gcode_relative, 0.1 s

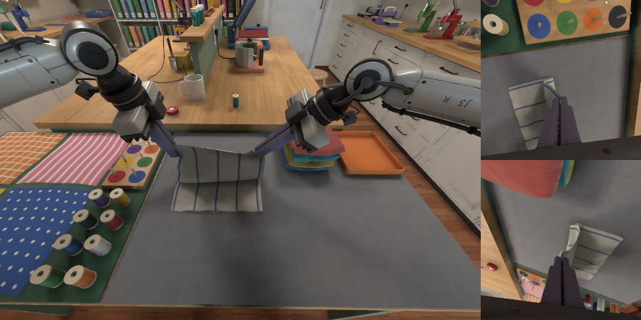R 497 -55 941, 18 60 -78, -98 0 -22, 2. L 500 176 936, 18 -18 -97, 98 0 18, 2. Base. Head 0 46. Camera 151 0 1261, 70 0 -72, 0 -100 0

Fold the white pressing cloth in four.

T1 G91 G1 X9.4 Y0.1 Z-1.4 A-0.4 B0.9 C-0.1 S0.0
T2 G91 G1 X9.0 Y0.3 Z-1.4 A0.0 B0.3 C0.0 S0.5
